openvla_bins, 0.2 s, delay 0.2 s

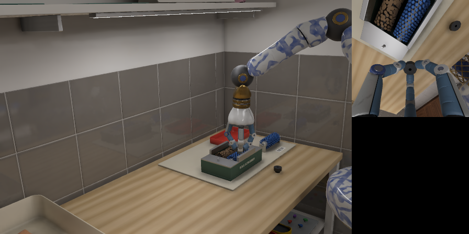R 224 107 1203, 3 96 29, 78 16 -60, 23, tips 0 -20 146, 17 9 146, -17 9 146. Base. Camera 586, -4 -96 -28

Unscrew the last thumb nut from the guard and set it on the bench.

143 154 126 129 162 138 15 128 128 128 128 128 128 128 128 128 128 128 128
